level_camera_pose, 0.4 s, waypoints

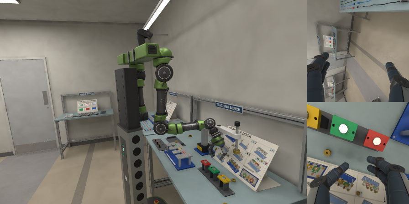R 414 577 1032, -3 100 4, -64 -5 77, 41, tips 0 -29 146, 12 29 147, -12 29 147. L -338 388 1832, -38 58 72, 27 82 -51, 126, tips 0 75 145, 12 -74 147, -12 -74 147. Base. Camera 1522, -1 16 99, 100 6 0
R603644508497600504436495577041t500500500i500500500m500500500 L416597708462558572527582449126t500500500i500500500m500500500 B500500500

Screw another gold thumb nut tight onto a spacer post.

R622658483497600502419497558041
